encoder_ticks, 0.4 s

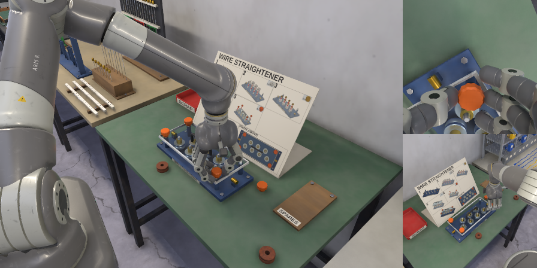R joints -73 55 -69 117 45 69 154, 504 159 93, 0 0 -100, -92 39 0, 28, tips 0 -25 176, 30 19 176, 0 26 178, -30 18 176. Torso joints 766. Base. Camera 161 -420 725, 37 71 -60, 88 -48 -4
1214,2679,1260,3384,2562,2833,3801,28,0,-25,176,30,19,176,0,26,178,-30,18,176,766,0,0,2048

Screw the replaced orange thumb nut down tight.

1246,2610,1325,3389,2521,2750,3532,38,0,-31,176,30,24,176,0,32,178,-30,23,176,766,0,0,2048
